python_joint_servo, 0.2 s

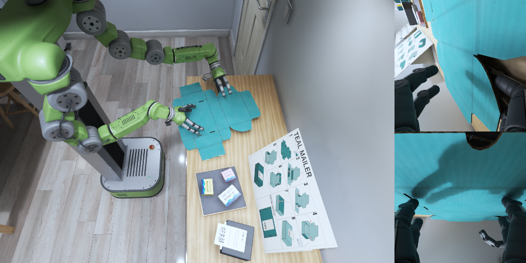R joints -26 -36 39 98 5 -60 -59, 501 -39 890, 76 19 -62, -24 97 1, 126, tips 18 -74 147, 18 74 147, -18 74 147, -18 -74 147. L joints 13 24 28 34 89 -95 -74, 675 113 904, 33 -80 -50, 3 53 -85, 70, tips 18 43 147, 18 -43 146, -18 -43 146, -18 43 147. Torso joints 736. Base. Camera 495 -696 1867, 1 51 -86, 100 -3 -1
right.servo_j([-0.448, -0.629, 0.687, 1.717, 0.080, -1.045, -1.032])
right.gripper.move(0.126)
right.move_thumb(0.018, -0.074, 0.147)
right.move_index(0.018, 0.074, 0.147)
right.move_middle(-0.018, 0.074, 0.147)
right.move_ring(-0.018, -0.074, 0.147)
left.servo_j([0.224, 0.414, 0.483, 0.589, 1.556, -1.652, -1.298])
left.gripper.move(0.070)
left.move_thumb(0.018, 0.043, 0.147)
left.move_index(0.018, -0.043, 0.146)
left.move_middle(-0.018, -0.043, 0.146)
left.move_ring(-0.018, 0.043, 0.147)
torso.move(0.736)
base.move(0.000, 0.000, 0.000)

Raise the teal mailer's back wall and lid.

right.servo_j([-0.459, -0.631, 0.595, 1.712, -0.065, -0.804, -1.038])
left.servo_j([0.224, 0.416, 0.481, 0.587, 1.555, -1.651, -1.298])
left.move_ring(-0.018, 0.044, 0.147)
